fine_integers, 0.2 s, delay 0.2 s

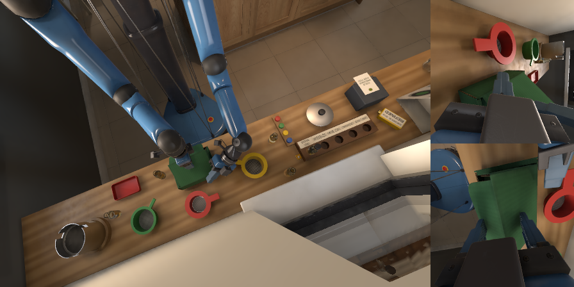R 510 -40 945, 3 0 -100, 100 1 3, 67. L 620 13 901, 27 -77 -58, -31 -64 70, 0. Base. Camera 747 79 1741, -30 2 -95, 37 92 -10
51039,-3967,94539,22011,22138,311,6687,61981,1332,90092,22224,-2085,4872,0,0,0,0

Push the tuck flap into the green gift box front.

51100,-3968,94466,21997,22117,348,6652,61465,-622,88013,22225,-2109,4897,0,-7,12,1
